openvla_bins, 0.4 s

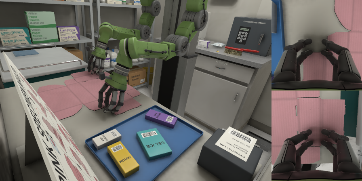R -258 -116 1011, -34 92 20, -63 -38 67, 24, tips 18 -20 147, 18 20 147, -18 19 146, -18 -19 146. L -118 69 672, -38 91 17, -64 -39 67, 25, tips 18 20 147, 18 -20 146, -18 -20 146, -18 21 147. Base. Camera 1279, 5 -89 -46

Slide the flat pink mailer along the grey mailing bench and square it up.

125 115 120 128 129 129 50 128 128 128 128 128 128 128 129 128 128 127 128 127 128 128 127 128 128 51 128 128 128 128 128 128 128 127 128 128 127 129 128 128 128
